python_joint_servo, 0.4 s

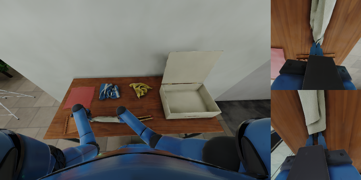R joints -45 12 78 0 -90 -41, 385 90 15, 0 0 -100, 100 -7 0, 19. L joints 31 4 90 0 -95 -123, 410 414 28, 0 0 -100, -100 3 0, 3. Torso joints 756. Base. Camera 104 -3 874, 60 -3 -80, -4 -100 0
right.servo_j([-0.786, 0.217, 1.356, 0.002, -1.573, -0.716])
right.gripper.move(0.019)
left.servo_j([0.540, 0.078, 1.575, -0.001, -1.652, -2.143])
left.gripper.move(0.003)
torso.move(0.756)
base.move(0.000, 0.000, 0.000)

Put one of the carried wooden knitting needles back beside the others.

right.servo_j([-0.785, 0.214, 1.366, 0.002, -1.580, -0.718])
right.gripper.move(0.006)
left.servo_j([0.540, 0.078, 1.576, -0.001, -1.652, -2.144])
left.gripper.move(0.000)
